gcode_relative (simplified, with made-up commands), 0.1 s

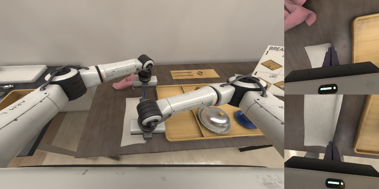R 275 -20 852, 0 0 -100, 4 -100 0, 2. L 522 -14 852, -1 0 -100, 5 -100 0, 2. Base. Head 0 52. Camera 145 0 1360, 62 0 -78, 0 -100 0

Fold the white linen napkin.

T1 G91 G1 X-0.3 Y-3.2 Z-3.2 A0.0 B0.0 C0.0 S3.4
T2 G91 G1 X-0.1 Y-3.0 Z-2.6 A0.0 B0.0 C0.0 S2.8
